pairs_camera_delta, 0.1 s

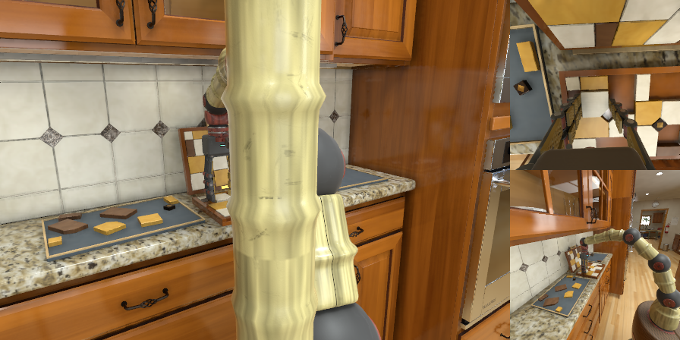R -106 69 1037, 1 97 23, 85 -13 50, 54. Base. Camera 351, -2 -97 -23

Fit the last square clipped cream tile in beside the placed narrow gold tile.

position x=+0 y=+5 z=+2 rotation rx=+0.4 ry=+0.0 rz=-0.1 grip=-5 | base forward=+0 left=+0 turn_left=+0.0
